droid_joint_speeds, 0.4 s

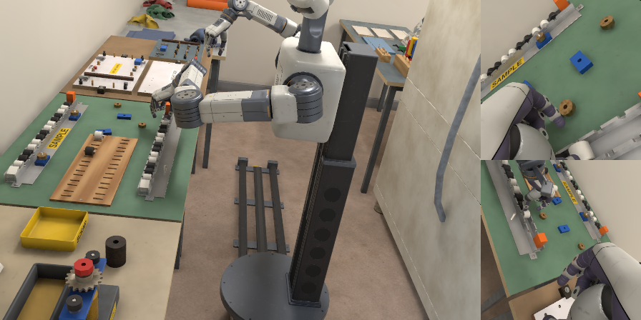R joints 102 107 -80 117 114 -78 -27, 355 -440 225, 0 0 -100, 77 64 0, 25, tips 15 19 124, 15 75 125, 6 43 74, -10 40 66, -21 39 59. L joints 76 -5 -88 86 38 -93 90, 521 -157 50, 2 0 -100, -100 -2 -2, 23, tips 16 -20 125, 16 -72 125, 7 -44 67, -10 -41 59, -22 -40 52. Torso joints 673. Base. Camera 301 1512 813, -5 -88 -48, -99 -1 12

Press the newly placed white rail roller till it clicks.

[0.00, 0.00, 0.00, 0.00, 0.00, 0.00, 0.00, 0.74, 0.000, 0.000, 0.000, 0.000, 0.000, 0.000, 0.000, 0.000, 0.000, 0.000, 0.000, 0.000, 0.000, 0.000, 0.000, 0.01, 0.00, -0.05, -0.09, 0.05, 0.11, -0.04, 0.78, -0.001, -0.004, 0.000, -0.001, 0.003, 0.001, 0.000, -0.002, 0.011, 0.000, 0.003, 0.011, -0.001, 0.001, 0.006, 0.001, 0.000, 0.000, 0.000]
